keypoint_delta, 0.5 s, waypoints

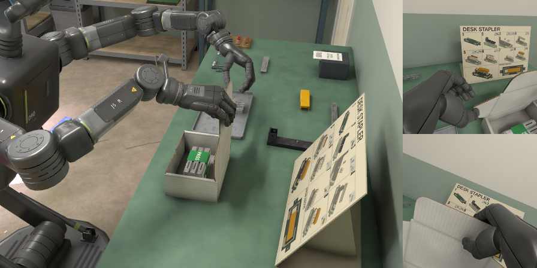R 63 610 1001, 49 84 24, 87 -45 -19, 5, tips 16 37 123, 21 55 124, 4 58 125, -12 59 122, -28 61 109. L 107 632 1198, -14 77 -63, -98 0 22, 22, tips 15 -28 125, 21 -65 125, 4 -66 125, -13 -66 122, -27 -68 109. Base. Camera 845, 1 56 83, 100 -1 0

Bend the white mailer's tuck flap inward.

R448530511578448485560440489t500505498i500498499m500499499r500495500l500495500 L500500500504500499495500501t500500500i500500501m500500500r500500500l500500500 B500500500
